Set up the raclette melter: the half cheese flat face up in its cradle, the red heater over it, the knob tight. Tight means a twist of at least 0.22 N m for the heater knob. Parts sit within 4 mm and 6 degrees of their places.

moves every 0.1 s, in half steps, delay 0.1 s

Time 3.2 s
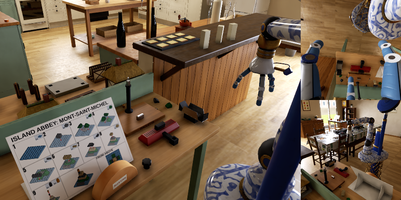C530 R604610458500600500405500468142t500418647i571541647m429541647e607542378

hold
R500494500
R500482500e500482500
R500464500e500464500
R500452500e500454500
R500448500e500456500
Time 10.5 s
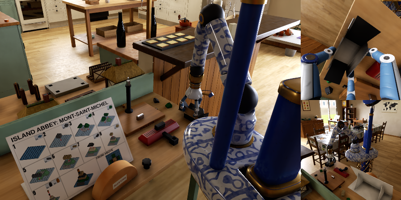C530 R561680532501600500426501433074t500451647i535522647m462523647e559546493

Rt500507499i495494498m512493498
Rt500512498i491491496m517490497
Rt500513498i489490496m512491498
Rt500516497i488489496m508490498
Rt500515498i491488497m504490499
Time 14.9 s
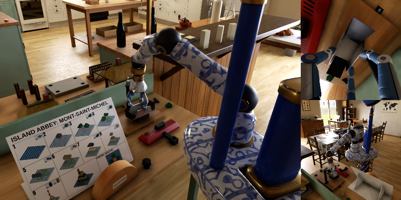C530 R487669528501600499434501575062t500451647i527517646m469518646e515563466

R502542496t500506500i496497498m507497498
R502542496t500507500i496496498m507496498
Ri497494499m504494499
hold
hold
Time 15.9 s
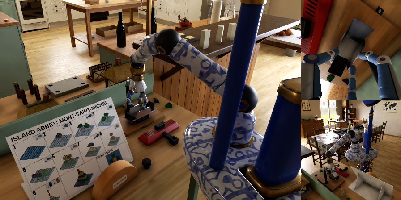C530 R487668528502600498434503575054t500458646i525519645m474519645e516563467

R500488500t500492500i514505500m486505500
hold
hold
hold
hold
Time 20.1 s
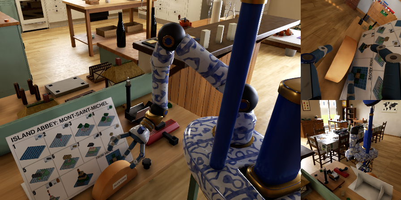C530 R473669426441550437427500568104t500442647i553530647m448530647e516558457

R483530482t500503500i490494500m510494500
R483528482t500506500i490494500m510494500
R483528482t500508500i490494500m510494500
R486528481t500509500i489494500m510494500
R487526484t500509500i489494500m511494500
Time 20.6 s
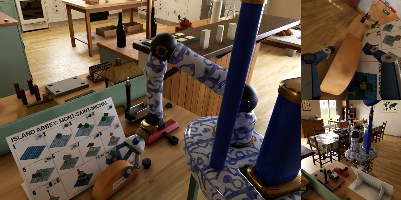C530 R468679421441550436427500568074t500450647i537521647m463521647e510567455

R493514491t500512500i489494500m511494500
R497504497t500512500i501500500m511493500
Rt500504499i496496498m504496498
Rt500511497i487490494m512490494
Rt500518494i477484489m520485489
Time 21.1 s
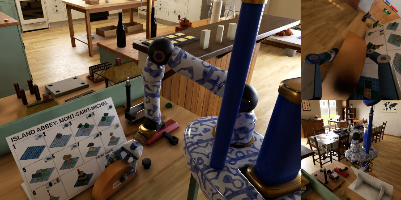C530 R467681419441550437427500568059t500457647i530519647m472519648e509569455

Rt500522494i477484489m520484489
Rt500524493i483484491m517484491
Ri490484495m510484494
Rt500523494i493483495m509484494
Rm508483494
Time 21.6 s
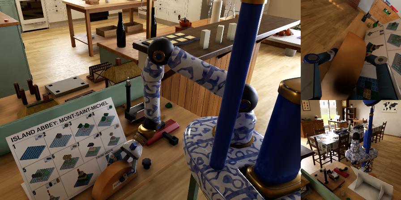C530 R467681419441550437427500568045t500457646i518516644m482516644e509569455

Ri493482494m508482494
hold
Ri494482495m507482495
hold
Ri496482495m505482495
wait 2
R500476500i497482495m504482494e509480489
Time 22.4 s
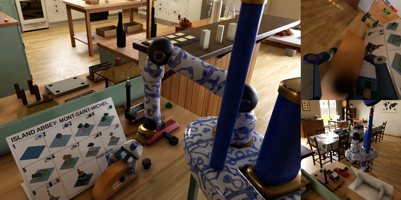C530 R467681419441550437427500568045t500455647i518514644m482514644e509569455

R500452500
R500434500498502499500t500526493i499482495m503483494
R503422503494506493500
R503412508485514483500i500483496
R504406510474524474500
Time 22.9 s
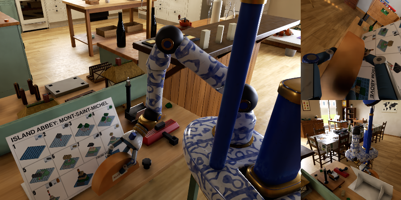C530 R467667420441551438429504571045t500454647i517513644m480512644e515558452

R508404516465534464500
R510404523461540458500
R512406529456544454500
R512410535454544453500
R515414543454544453500
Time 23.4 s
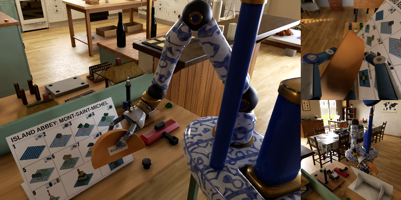C530 R469643425438553441466549580045t500454647i517514644m480513644e536537453

R517418548456546456500
R520424556456546456500
R521428560453546457500
R522432567453548457500
R525438571453548457500
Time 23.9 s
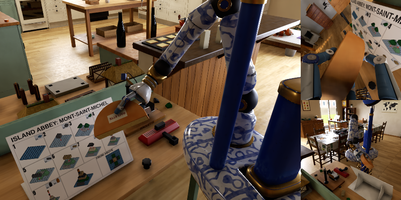C530 R474624439437555446523580555045t500454647i518514644m480513644e558526451

R527446576452548459500
R527452581451550461500
R529460583453550461500
R530466584453548461500
R530472586451548462500
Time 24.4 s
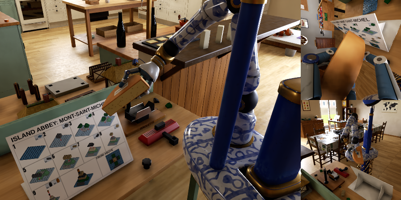C530 R482611460434558451566575500046t500454647i518514644m481513644e569524449

R528478589451550462500
R529484592452550465500
R531490593454550466500
R532498591458544470500
R531504588464536477500i499483496m502483496e470514537
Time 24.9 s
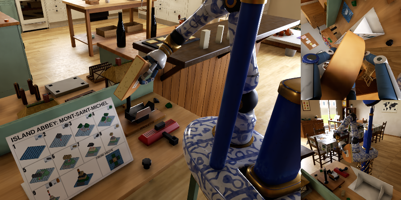C530 R490608483433560456572538442045t500454647i519513644m481513644e569524454

R529510588474526485500
R527518587484516491500
R530526586495508496500
R529532583
R526540578
